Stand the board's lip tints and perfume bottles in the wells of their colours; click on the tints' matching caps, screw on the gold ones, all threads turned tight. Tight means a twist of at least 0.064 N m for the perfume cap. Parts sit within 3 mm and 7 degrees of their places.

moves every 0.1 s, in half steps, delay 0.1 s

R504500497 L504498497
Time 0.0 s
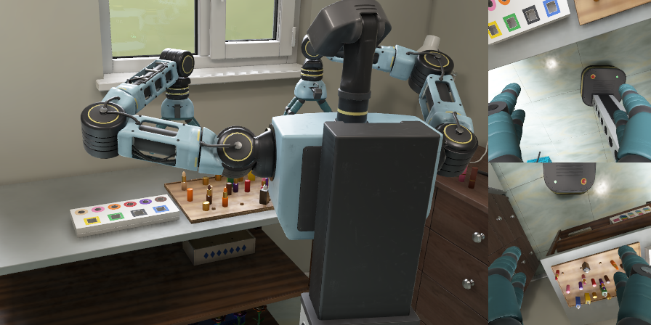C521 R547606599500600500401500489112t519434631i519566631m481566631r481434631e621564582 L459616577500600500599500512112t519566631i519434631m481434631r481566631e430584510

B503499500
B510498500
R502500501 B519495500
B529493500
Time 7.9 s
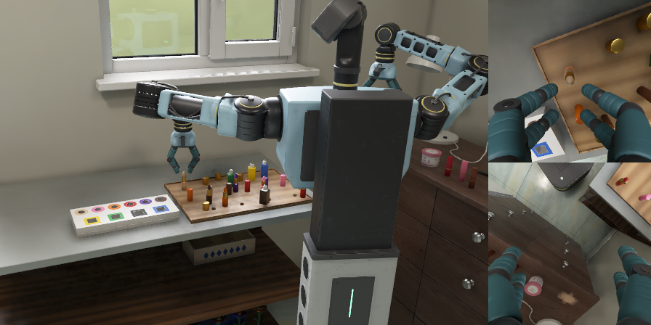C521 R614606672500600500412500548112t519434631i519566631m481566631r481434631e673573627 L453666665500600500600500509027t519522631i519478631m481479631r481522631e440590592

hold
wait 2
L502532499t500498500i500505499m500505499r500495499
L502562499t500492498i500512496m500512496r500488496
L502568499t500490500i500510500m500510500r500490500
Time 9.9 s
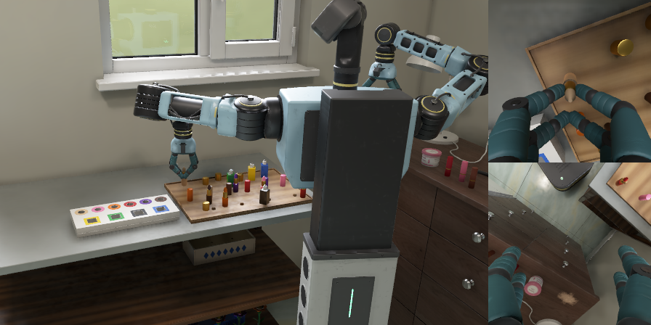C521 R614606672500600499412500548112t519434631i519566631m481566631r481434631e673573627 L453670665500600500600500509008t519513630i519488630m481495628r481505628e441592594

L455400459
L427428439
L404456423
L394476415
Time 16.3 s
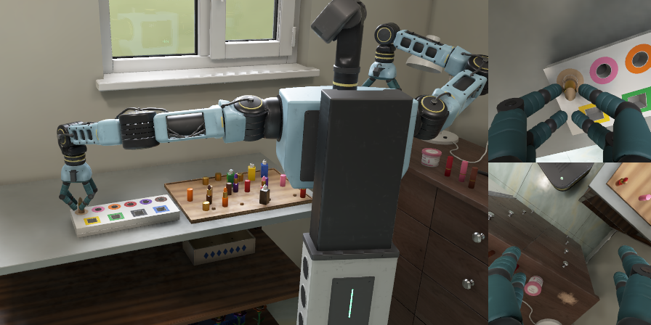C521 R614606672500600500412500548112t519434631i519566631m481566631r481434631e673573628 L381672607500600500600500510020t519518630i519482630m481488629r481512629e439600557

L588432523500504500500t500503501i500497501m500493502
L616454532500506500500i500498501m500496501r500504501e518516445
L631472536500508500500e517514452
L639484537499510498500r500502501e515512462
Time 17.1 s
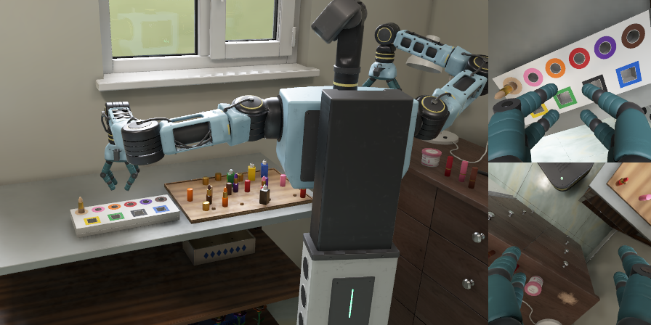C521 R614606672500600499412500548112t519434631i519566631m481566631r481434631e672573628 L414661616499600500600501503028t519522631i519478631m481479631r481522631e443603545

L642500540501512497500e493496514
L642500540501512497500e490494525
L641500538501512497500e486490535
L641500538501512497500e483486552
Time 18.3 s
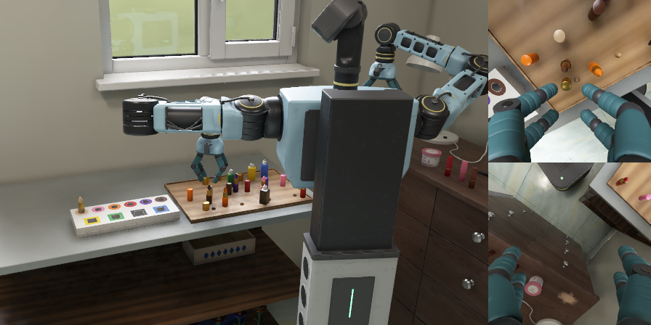C521 R614606672500600500412500548112t519434631i519566631m481566631r481434631e673573628 L480661636499600500598501483028t519522631i519478631m481478631r481522631e437594574

L643500537501512497500e545460653
L643500537501512497500
L642500535501512497500
L640500536501512497500
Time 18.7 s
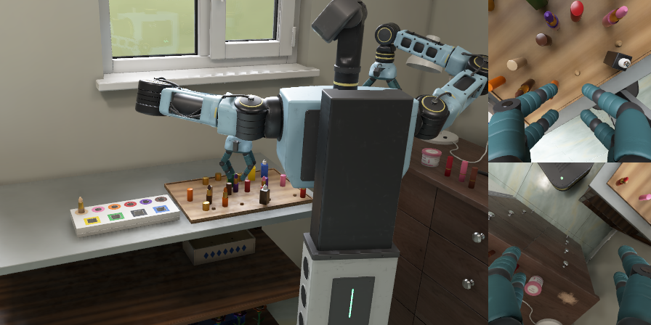C521 R614606672500600500412500548112t519434631i519566631m481566631r481434631e673573628 L502661642499600500597501476028t519522631i519478631m481478631r481522631e443588598

L642500535501512497500e596484625
L643500537501510497500
L643502537499510498500
L639506537501508497500
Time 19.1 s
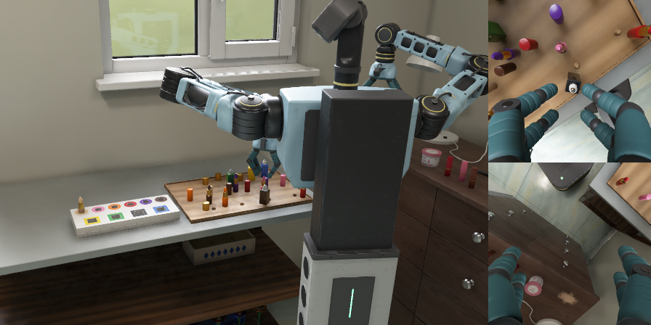C521 R614606672500600500412500548112t519434631i519566631m481566631r481434631e673573627 L527661650499600500595501470028t519522631i519478631m481478631r481522631e462585623

L633512535501508497500
L616520530501506497500e605512559
L594524522501506497500e587516543
L564524514
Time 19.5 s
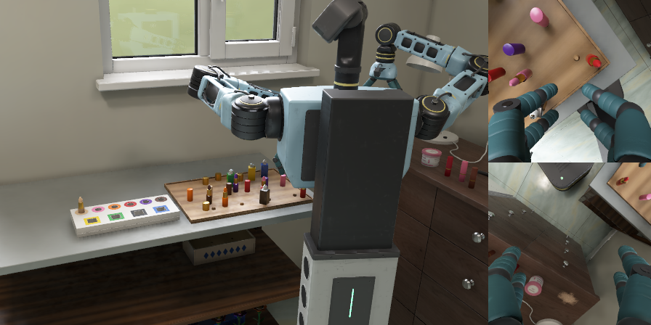C521 R615606672500600500412500548112t519434631i519566631m481566631r481434631e673573627 L545663655499600500594501466028t519522631i519478631m481478631r481522631e475586632

L539522508
L519516502
hold
hold
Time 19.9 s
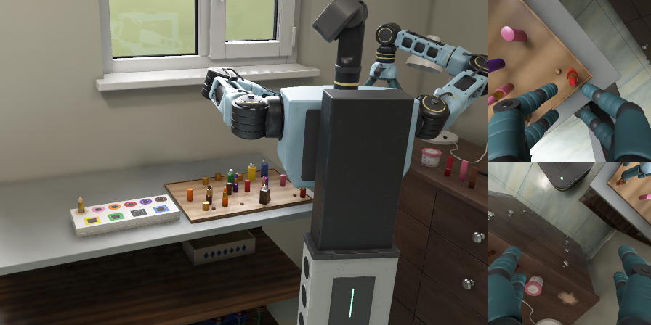C521 R615606672500600500412500548112t519434631i519566631m481566631r481434631e673573627 L553666657499600500594500465028t519522631i519478631m481478631r481522631e483589636

hold
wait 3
L496500497
hold
L496500497
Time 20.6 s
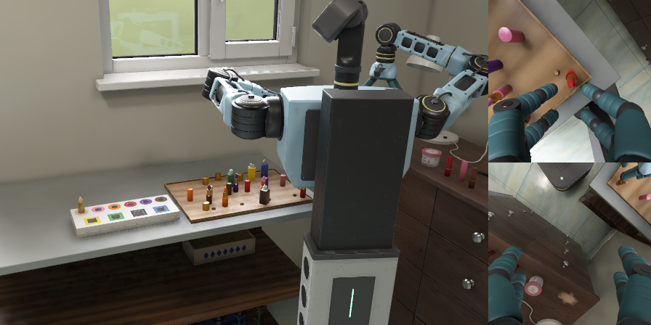C521 R615606672500600500412500548112t519434631i519566631m481566631r481434631e673573627 L553667657500600500594500465028t519522631i519478631m481478631r481522631e484589636

L496500497
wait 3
L502504495
L503512492t500499500i500501500r500499500
L503536492t500494498i500508497m500507498r500491497
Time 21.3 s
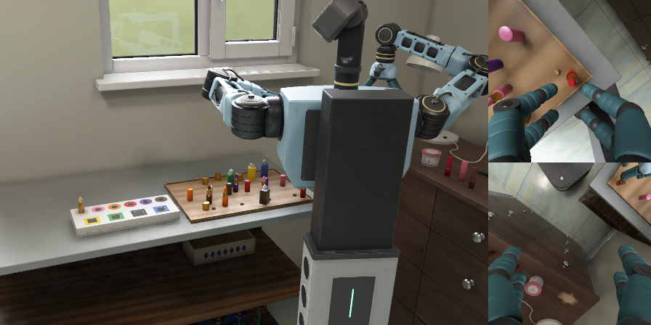C521 R615606672500600500412500548112t519434631i519566631m481566631r481434631e673573627 L553667657500600500594500465028t519522631i519478631m481478631r481522631e483589636

L502556495t500495500i500505500m500504500r500495500
L501556497t500494500i500506500m500506500r500495500
L499542498t500495499i500508498m500508498r500492498
L499522498t500496501i500503501m500502501r500497501
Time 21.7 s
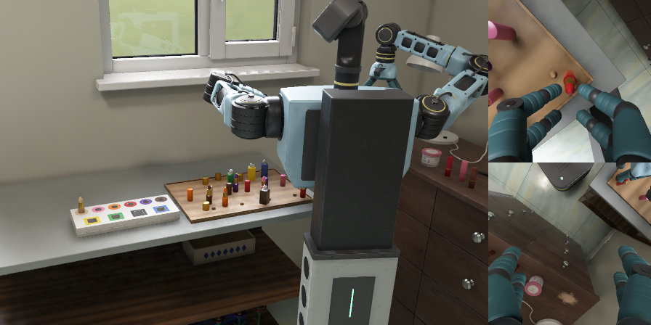C521 R615606672500600500412500548112t519434631i519566631m481566631r481434631e673573627 L554675656500600500594500465015t519516631i519484631m481483630r481516631e485594637

L498510496t500496501i500503501m500503501r500497501
Lt500501500i500497501r500498501
Lm500504500
Lt500492497i500511496m500508497r500491496
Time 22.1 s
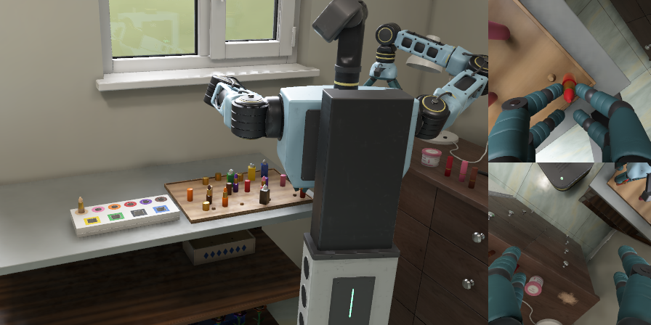C521 R615606672500600500412500548112t519434631i519566631m481566631r481434631e673573627 L554677656500600500594500465012t519514632i519485631m481487631r481512631e485594637

Lt500484494i500522490m500518491r500482491
Lt500479491i500529485m500524486r500475485
Lt500481491m500520488r500480488
L499492498
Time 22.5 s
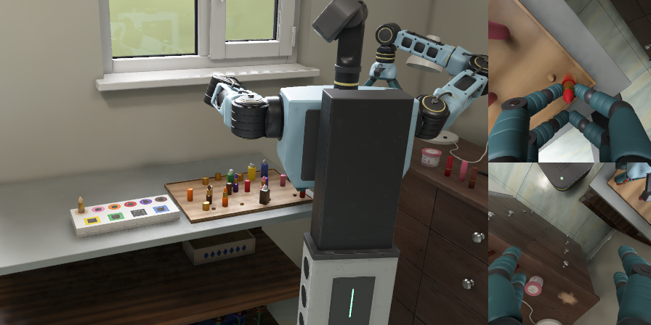C521 R615606672500600500412500548112t519434631i519566631m481566631r481434631e673573627 L554677656500600500594500465008t519511630i519486631m481494628r481504628e485594637

L499462498i500529484e496476497
L496424497e489456494
L489394496
L476382491
